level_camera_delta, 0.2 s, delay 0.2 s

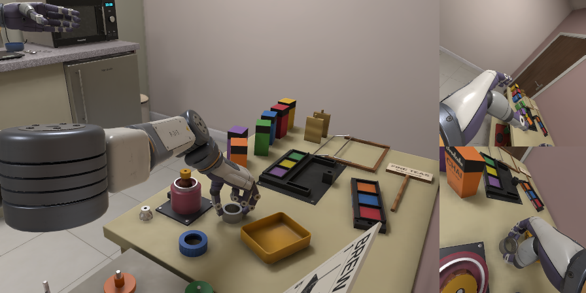R 37 445 642, 0 100 0, 96 0 27, 39, tips 15 19 124, 24 73 126, 6 73 125, -10 43 55, -22 42 51. L -416 85 969, 93 17 -31, -33 6 -94, 96, tips 15 12 123, 21 -106 124, 4 -106 125, -13 -107 122, -28 -104 102. Camera 471, 1 42 91, 100 -2 0

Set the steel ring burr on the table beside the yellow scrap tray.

R500500500500500500517t500490500i500510500m500510500r500498504l501498504 L500500500
